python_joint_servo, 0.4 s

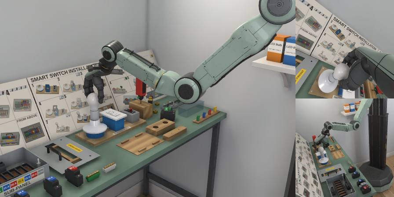R joints 16 35 78 -16 -79 24, 754 -238 993, 1 0 -100, 74 -67 1, 49, tips 12 20 148, 31 91 150, 8 87 149, -13 52 67. Torso joints 721. Base. Camera 291 1090 1518, 16 -92 -35, -98 -18 2
arm.servo_j([0.287, 0.610, 1.358, -0.273, -1.372, 0.420])
arm.gripper.move(0.049)
arm.move_thumb(0.012, 0.020, 0.148)
arm.move_index(0.031, 0.091, 0.150)
arm.move_middle(0.008, 0.087, 0.149)
arm.move_ring(-0.013, 0.052, 0.067)
torso.move(0.721)
base.move(0.000, 0.000, 0.000)

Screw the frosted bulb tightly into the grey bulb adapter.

arm.servo_j([0.263, 0.630, 1.328, -0.329, -1.400, 0.520])
arm.gripper.move(0.036)
arm.move_thumb(0.030, 0.042, 0.145)
arm.move_index(0.029, 0.078, 0.148)
arm.move_middle(0.007, 0.082, 0.148)
